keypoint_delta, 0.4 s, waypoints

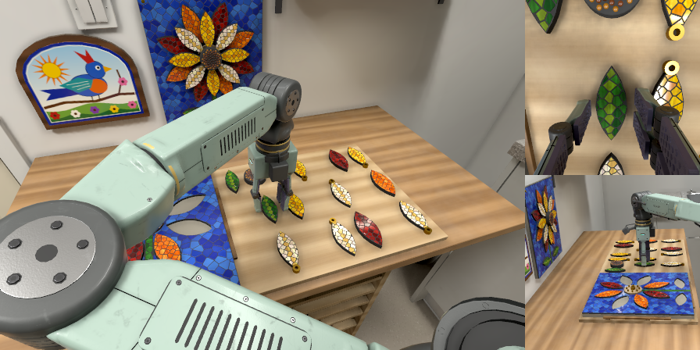R 20 444 434, 0 100 0, 95 0 30, 45. Base. Camera 485, 0 65 76, 100 -1 0

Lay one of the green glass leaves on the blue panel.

R499506500518499505482499494 B500500500
